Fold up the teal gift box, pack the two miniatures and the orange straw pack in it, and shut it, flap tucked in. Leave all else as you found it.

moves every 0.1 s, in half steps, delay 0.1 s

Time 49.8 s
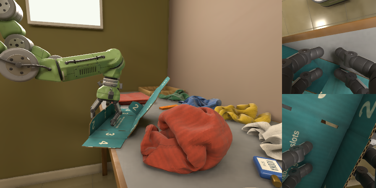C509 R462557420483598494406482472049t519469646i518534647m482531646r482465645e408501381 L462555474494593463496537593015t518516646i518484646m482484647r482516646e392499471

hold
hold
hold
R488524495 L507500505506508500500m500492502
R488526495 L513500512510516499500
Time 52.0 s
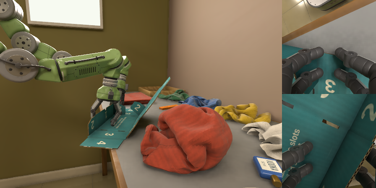C509 R462558420484599495406483472050t519469646i518535647m482531646r482466645e408501381 L468555469487592464512538592015t518516646i518484646m482484647r482516646e402494470

hold
hold
hold
L497500487500502494500
L491500474499502490500
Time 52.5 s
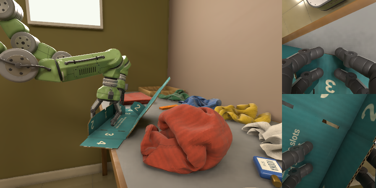C509 R462558420484599495406483472050t519469646i518535647m482531646r482466645e408501381 L467555470487592464512538592015t518516646i518484646m482484647r482516646e401494470

L486500462498502491500m500498500
L488500458499502496500
L491500458
L493502467
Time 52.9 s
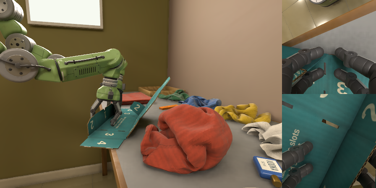C509 R462558420484599495406483472051t519469645i518536647m482531646r482466645e408501381 L465555463492593463515537592015t518516646i518484646m482485646r482516646e396499467

L496500483499500498500
L499500496
L500500500
L500500503
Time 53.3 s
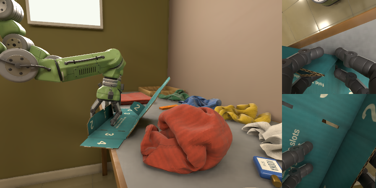C509 R462558420484599495406483472051t519469645i518537647m482531646r482466645e408501381 L464555458493593463515537591015t518516646i518484646m482483647r482516646e394500465

L504500520e508502509
L508500543
L512500561
L515498564t500502500i500498500m500498500r500501500
